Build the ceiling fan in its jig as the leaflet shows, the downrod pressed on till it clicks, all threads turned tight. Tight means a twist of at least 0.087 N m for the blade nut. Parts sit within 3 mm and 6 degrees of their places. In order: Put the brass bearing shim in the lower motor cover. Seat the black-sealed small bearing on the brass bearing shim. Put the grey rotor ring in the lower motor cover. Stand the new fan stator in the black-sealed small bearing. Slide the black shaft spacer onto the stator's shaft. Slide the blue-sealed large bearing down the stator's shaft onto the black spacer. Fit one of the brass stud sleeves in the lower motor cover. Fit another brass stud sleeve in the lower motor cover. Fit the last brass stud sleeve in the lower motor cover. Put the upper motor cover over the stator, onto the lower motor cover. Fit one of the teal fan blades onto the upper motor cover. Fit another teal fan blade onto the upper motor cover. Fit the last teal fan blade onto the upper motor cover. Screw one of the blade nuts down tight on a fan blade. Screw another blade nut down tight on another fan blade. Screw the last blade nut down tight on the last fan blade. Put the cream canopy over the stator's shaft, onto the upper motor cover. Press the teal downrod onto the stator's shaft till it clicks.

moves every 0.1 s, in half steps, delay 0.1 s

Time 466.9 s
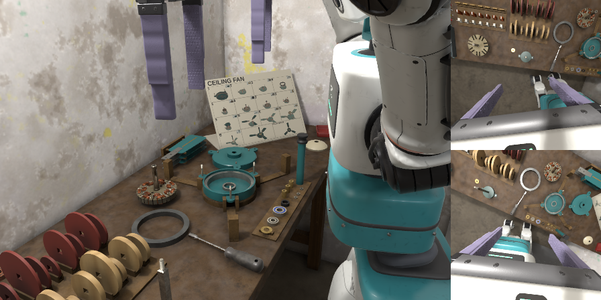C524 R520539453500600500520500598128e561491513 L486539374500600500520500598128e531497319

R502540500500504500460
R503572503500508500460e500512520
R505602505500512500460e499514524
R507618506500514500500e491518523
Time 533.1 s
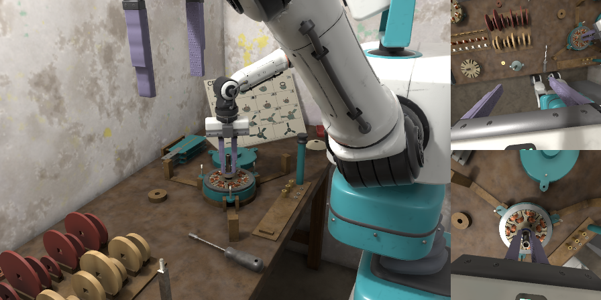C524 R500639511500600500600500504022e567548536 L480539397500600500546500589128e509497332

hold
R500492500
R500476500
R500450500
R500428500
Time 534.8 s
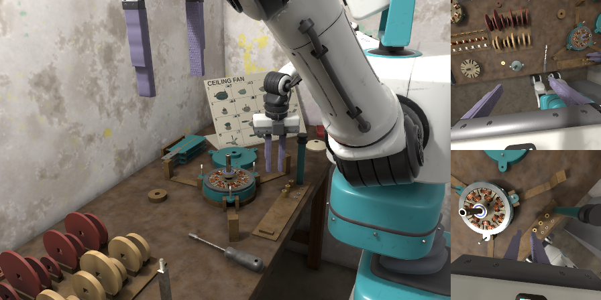C524 R539637501499600501600501503025e594546546 L480539397500600500546500589128e509497332

R537546490
R515530495
R506514499
R500504500
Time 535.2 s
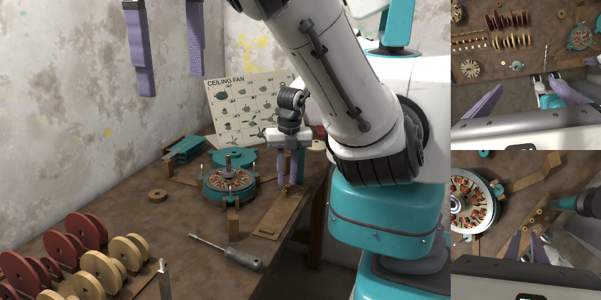C524 R544645500499600501600501504025e596550547 L480539397500600500546500589128e509497332

hold
hold
R497506503
R494516507
R494530507
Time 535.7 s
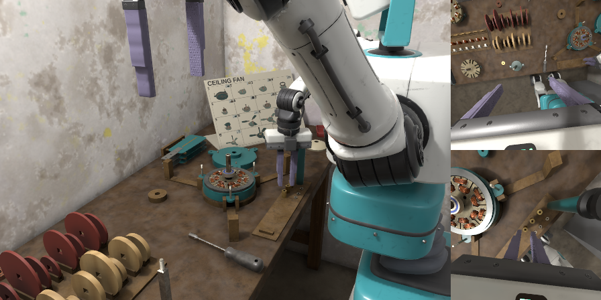C524 R543647500500600500600500504025e595550547 L480539397500600500546500589128e509497332

R495538505
R497532503
R500522500
R500512500
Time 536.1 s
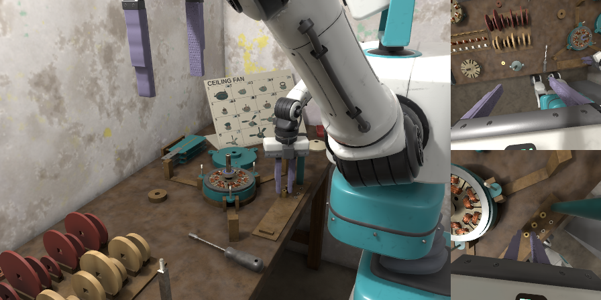C524 R543654501500600500600500504025e593553546 L480539397500600500546500589128e509497332

hold
hold
R500500500498500500475
hold
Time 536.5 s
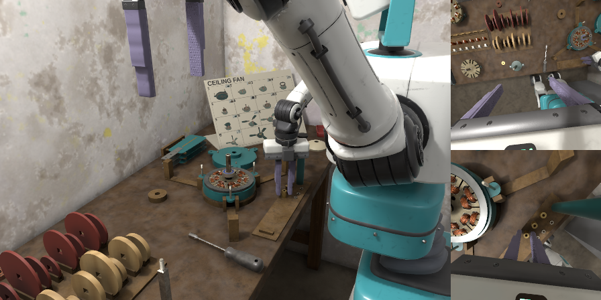C524 R543654501500600500600500504025e593554546 L480539397500600500546500589128e509497332

hold
hold
hold
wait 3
R500488500e497488497
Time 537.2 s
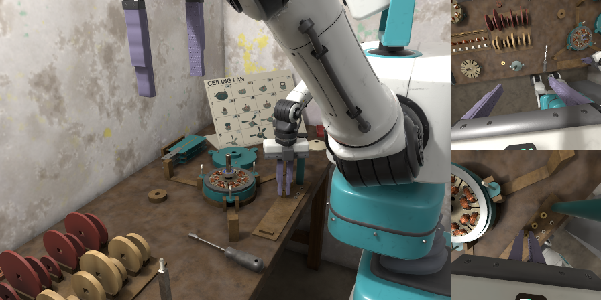C524 R543654501500600500600500504013e593554546 L480539397500600500546500589128e509497332

R498474500
R489456495
R477442491
R452440483
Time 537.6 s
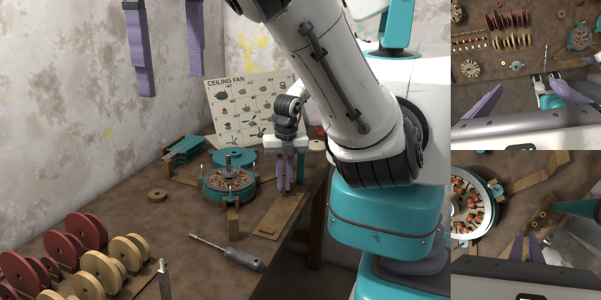C524 R541647500500600500600500503013e593549546 L480539397500600500546500589128e509497333

R428446476
R410452470
R401456468
R399458467502500500500
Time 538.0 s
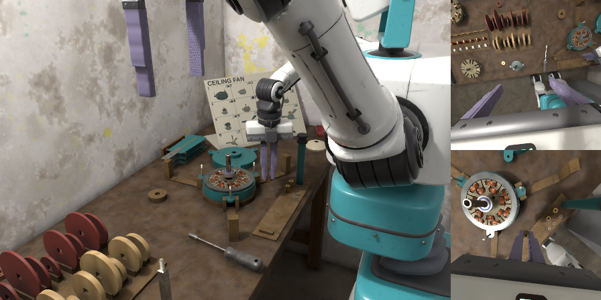C524 R524635495500600500600500504013e576544540 L480539397500600500546500589128e509497333

R403462466e418478453
R418478472
R435494478
R462508487
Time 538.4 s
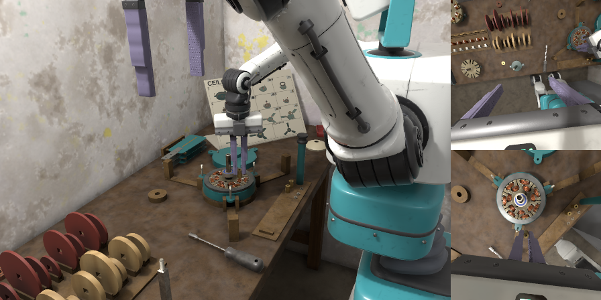C524 R504628488501600500600499504013e560541531 L480539397500600500546500589128e509497332

R484514497
hold
hold
hold
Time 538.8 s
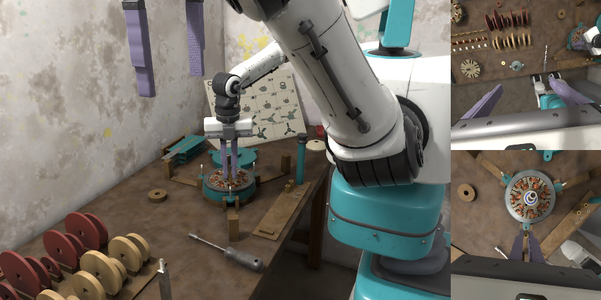C524 R501630487500600500600500504013e559543530 L480539397500600500546500589128e509497332

hold
R500504500
R500508498
R500518498
R500524498
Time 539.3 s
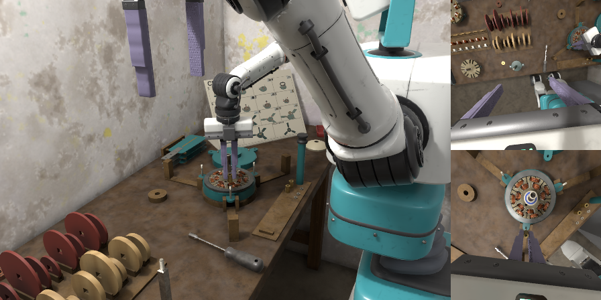C524 R501631487500600500600500504013e558544530 L480539397500600500546500589128e509497332

R500520498
R500514500
hold
hold
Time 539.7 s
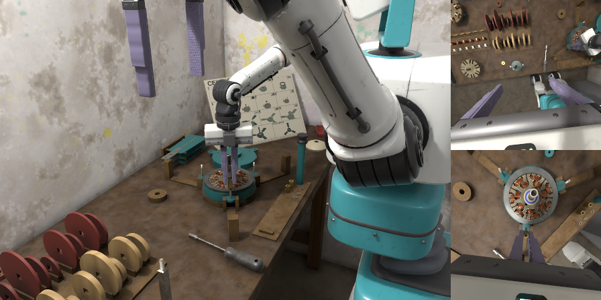C524 R501636487500600501600500504013e558545530 L480539397500600500546500589128e509497332

hold
R500510498
R500522498
R500534498
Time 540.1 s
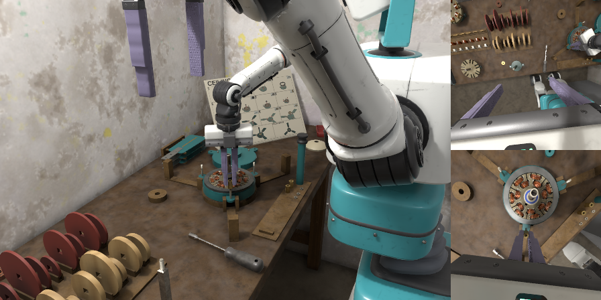C524 R501637487500600501600500503013e557546530 L480539397500600500546500589128e509497332

R498544500
R498544500
R500522498
hold
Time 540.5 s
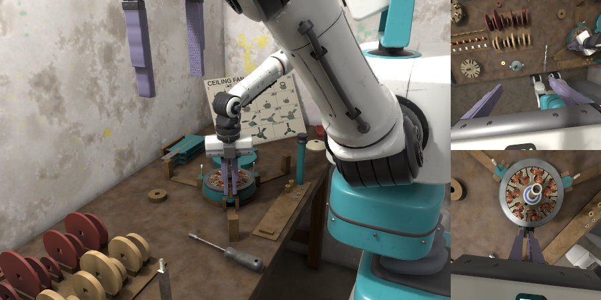C524 R501645487501600500600499503013e556551529 L480539397500600500546500589128e509497332

hold
hold
R500500498498500500512
hold
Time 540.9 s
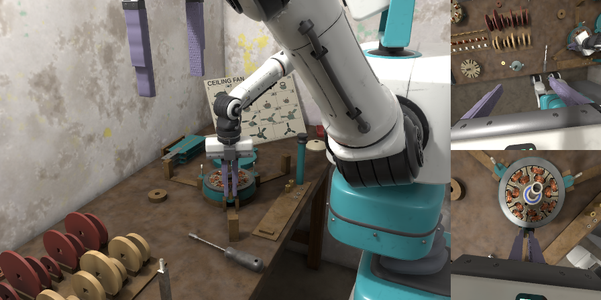C524 R501645487500600500600500504013e556551529 L480539397500600500546500589128e509497332

hold
hold
hold
hold
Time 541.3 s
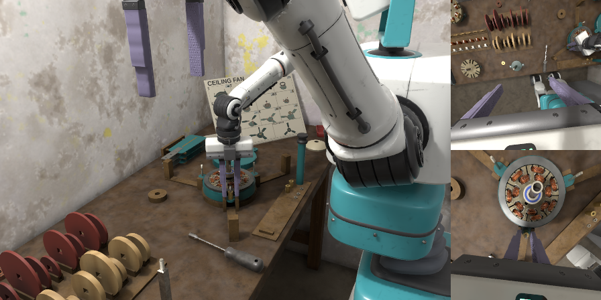C524 R501645486500600500600500504025e556551529 L480539397500600500546500589128e509497332

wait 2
R500490502
R500476502
R502454500500502500500
R511440505500506500500
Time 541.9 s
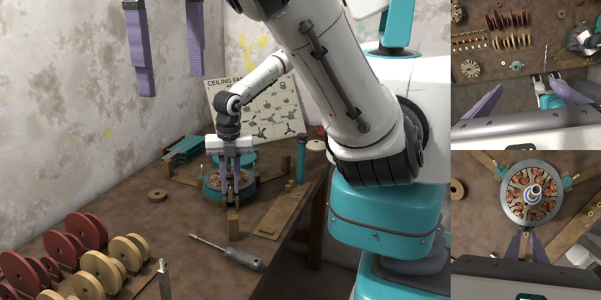C524 R501640487500600500600500503025e558548530 L480539397500600500546500589128e509497332

R530442513500518500500e535458520
R554454524500534500500
R576470535500550500500
R593488543500560498500
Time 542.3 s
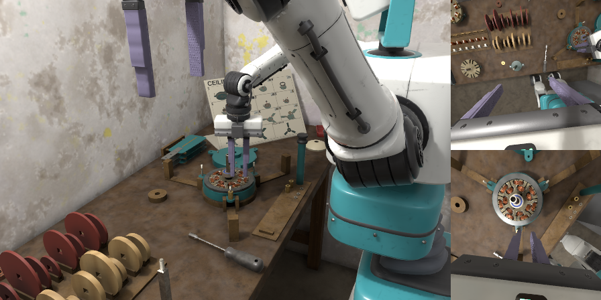C524 R512629492499600500598501478025e569541537 L480539397500600500546500589128e509497332

R601504545500562498500
R599518544500564498500
R595534543500562498500
R591546541500558498500
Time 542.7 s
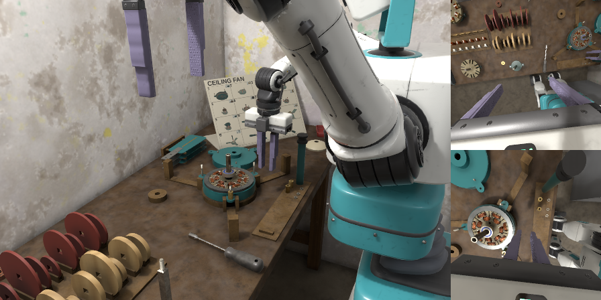C524 R534633502500600500576501435025e591543545 L480539397500600500546500589128e509497332

R577550533500548500500
R556550525500536500500
R533540516500522498500e526516502
R515526507500510498500e508502502
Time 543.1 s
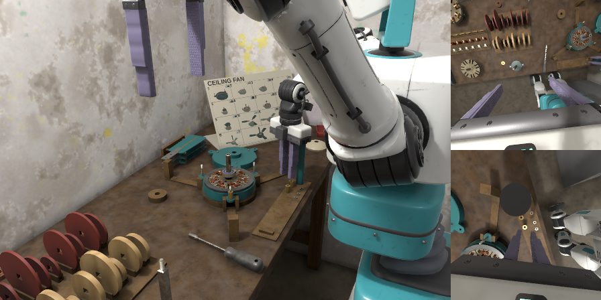C524 R548643507500600500554500416025e605549547 L480539397500600500546500589128e509497332

R503512503
hold
hold
hold
R498508502
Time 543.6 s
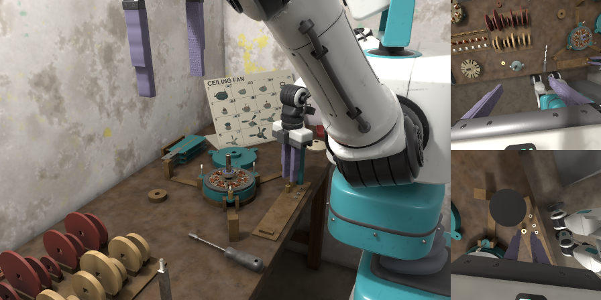C524 R548645508500600500553500415025e605549547 L480539397500600500546500589128e509497332

R495516505
R495530505
R495538505
R496534501e494524501 Le500500500
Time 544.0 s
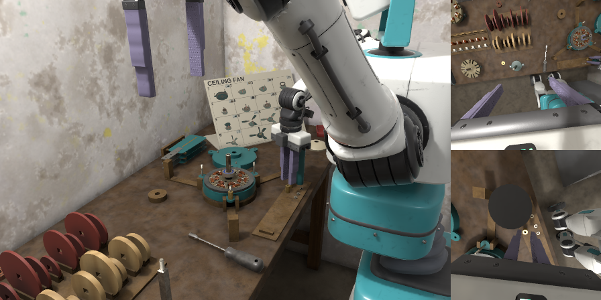C524 R547650508501600500553500415025e602551547 L480539397500600500546500589128e509497332

R498522500e502522502
hold
R500502500
hold
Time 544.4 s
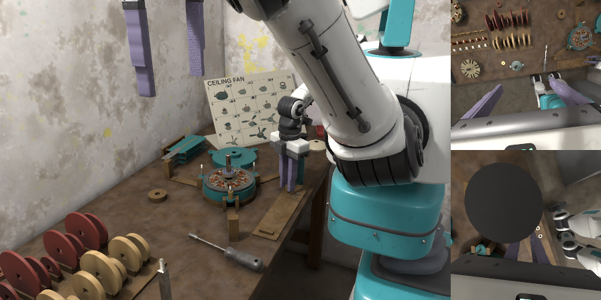C524 R547654509500600500553500415025e602554547 L480539397500600500546500589128e509497332

R500500500500500500475
hold
hold
hold
hold
